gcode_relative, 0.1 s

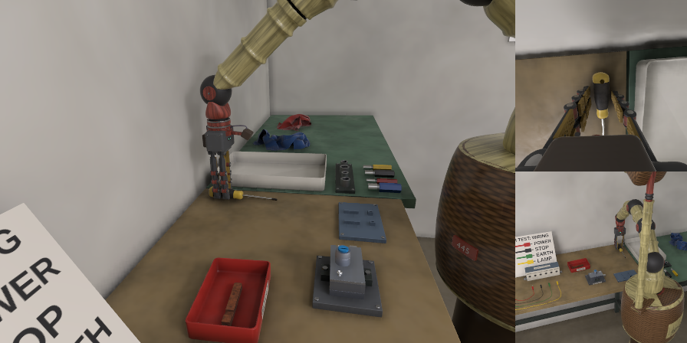R 645 -409 31, 0 0 -100, -49 -87 0, 44. Camera 753 448 412, -22 -91 -36, -97 25 -4

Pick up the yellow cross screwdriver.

G91 G1 X0.6 Y-0.3 Z-1.5
